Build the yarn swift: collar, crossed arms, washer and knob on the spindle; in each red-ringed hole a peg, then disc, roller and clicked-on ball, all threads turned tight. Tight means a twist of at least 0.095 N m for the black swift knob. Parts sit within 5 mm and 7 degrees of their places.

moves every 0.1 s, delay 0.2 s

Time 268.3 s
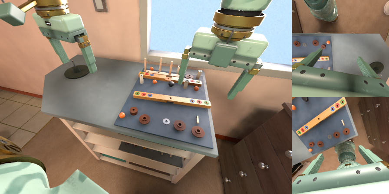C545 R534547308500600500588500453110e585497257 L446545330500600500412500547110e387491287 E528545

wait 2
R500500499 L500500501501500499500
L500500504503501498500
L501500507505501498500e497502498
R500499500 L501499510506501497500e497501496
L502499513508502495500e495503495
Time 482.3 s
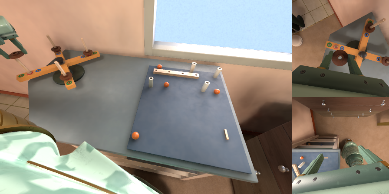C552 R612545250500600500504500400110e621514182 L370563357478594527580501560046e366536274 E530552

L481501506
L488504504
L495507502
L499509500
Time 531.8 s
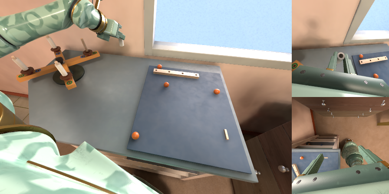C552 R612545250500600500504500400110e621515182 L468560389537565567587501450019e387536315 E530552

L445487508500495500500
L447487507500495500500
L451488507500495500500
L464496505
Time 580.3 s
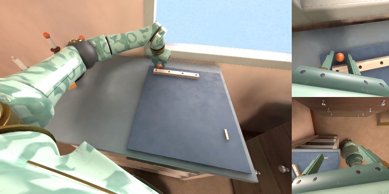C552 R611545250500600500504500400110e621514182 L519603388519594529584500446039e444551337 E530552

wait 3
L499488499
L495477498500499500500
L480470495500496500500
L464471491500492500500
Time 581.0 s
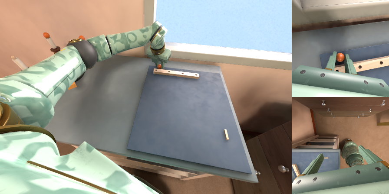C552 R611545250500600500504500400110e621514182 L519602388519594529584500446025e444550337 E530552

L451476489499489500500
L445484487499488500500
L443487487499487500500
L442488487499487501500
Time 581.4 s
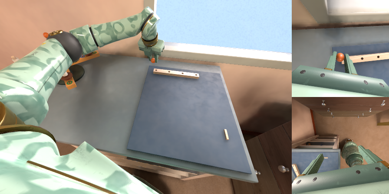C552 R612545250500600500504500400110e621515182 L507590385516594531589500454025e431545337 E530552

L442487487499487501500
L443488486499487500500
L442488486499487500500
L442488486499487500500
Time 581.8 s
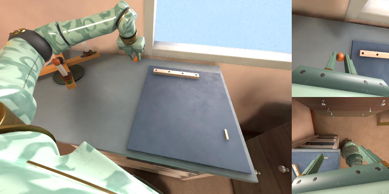C552 R612545250500600500504500400110e621515182 L483585380510594533596500471025e411542331 E530552

L442487487499487501500
L443487487499487501500
L443487486499486500500
L442487486500486500500
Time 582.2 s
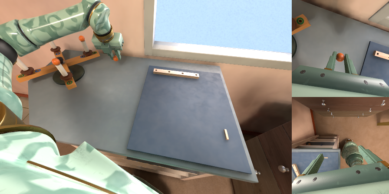C552 R612545250500600500504500400110e621515182 L459580375504594534599499489025e393538321 E530552

L442488486500487500500
L442488486499487500500
L443487486499487500500
L443487486500487501500
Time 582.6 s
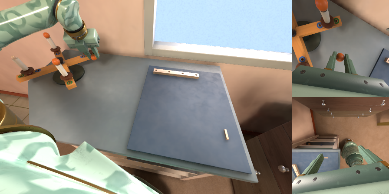C552 R612545250500600500504500400110e621515182 L436575370498594534600499508025e380534306 E530552

L444488486500487501500
L444488487500487500500e486496465
L444488487500487500500e489498468
L444488486500487500500e491498469
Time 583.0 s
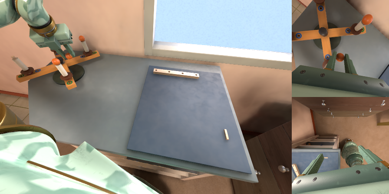C552 R612545250500600500504500400110e621515182 L412570364491594533596500527025e371531290 E530552

L444487486499487501500
L444487486499488501500
L445488487500488501500
L449490487500488500500
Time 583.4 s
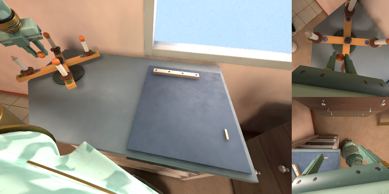C552 R611545249500600500504500400110e621514182 L388564359486594530590499544025e367529277 E530552

L461497490500491500500
L476504494500494501500e499503493
L489505498
L496502499
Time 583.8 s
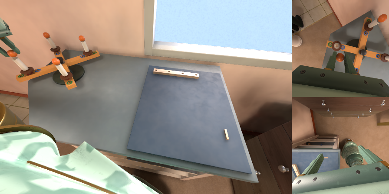C552 R611545250500600501504501400110e621514182 L368561354481594527581499558025e366527269 E530552

hold
hold
L500500500
hold
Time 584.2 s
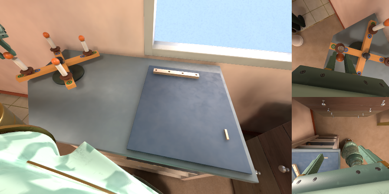C552 R611545249500600500504500400110e621514182 L365562353480594527580500560025e366528268 E530552

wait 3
L496499505
L492499510
L490501512
L492503511
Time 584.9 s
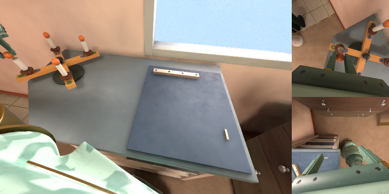C552 R611545249500600500504500400110e621514182 L363562355480594527580500560025e366528269 E530552

L495502506
hold
hold
hold
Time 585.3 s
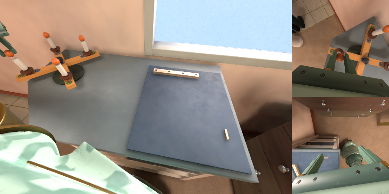C552 R611545249500600500504500400110e621514182 L361563359480594526580500560025e366527272 E530552

L500502500
L500505500
L499507499502500498500
L497509497503500496500
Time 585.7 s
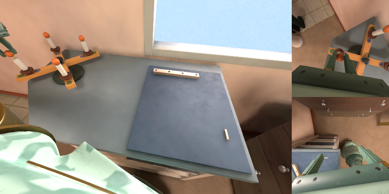C552 R611545249500600500504500400110e621514182 L361564359480594527580500560025e366528272 E530552

L497510497502500496500
L498510498501500498500
L500510500
L500511500
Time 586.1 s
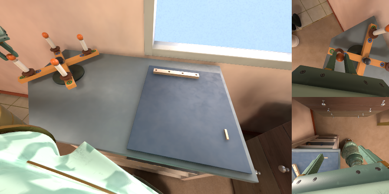C552 R611545249500600501504501400110e621514182 L360567358484594529580495560025e366530270 E530552

hold
L499506500
hold
L499506501
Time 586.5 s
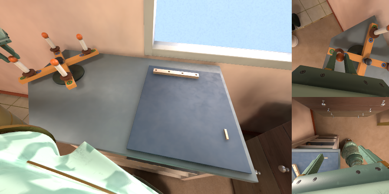C552 R611545250500600501504501400110e621514182 L360568358484594530580495560025e365531269 E530552

hold
L500503502498500501500
L502500502497500502500
L502498503497500503500
L503497502498500502515
L502497501499500502500
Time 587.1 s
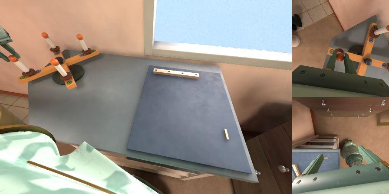C552 R611545249500600500504500400110e621514182 L360568358482594529580497560025e366530270 E530552

hold
L500499500
L500498500
L500491500e500501503
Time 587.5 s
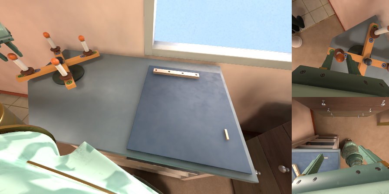C552 R611545249500600500504500400110e621514182 L361567359480594527580500560040e366528272 E530552

L500482500
L500470500
L501462497
L509462489501500501500
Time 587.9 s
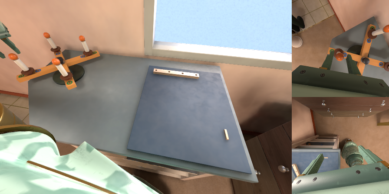C552 R612545250500600500504500400110e621514182 L361563359480594527580500560040e366529273 E530552

L517468480e499492486
L523475473502500502500e498496480
L525481471502500502500
L521487476502500502500
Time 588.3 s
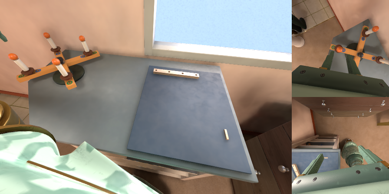C552 R612545250500600500504500400110e621515182 L366548353479593528580500560040e367523271 E530552

L515492482
L507496491
L502499497
hold
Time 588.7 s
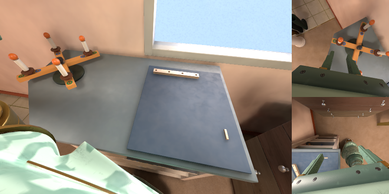C552 R611545250500600500504500400110e621514182 L374543344476592531580500560040e366522263 E530552

hold
hold
hold
hold
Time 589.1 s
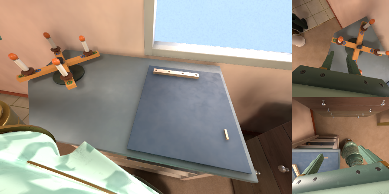C552 R612545250500600500504500400110e621514182 L374543344476592531580500560040e366522263 E530552

hold
hold
hold
hold
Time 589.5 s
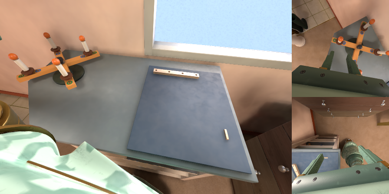C552 R612545250500600500504500400110e621514182 L374543344476592531580500560040e366521263 E530552

done
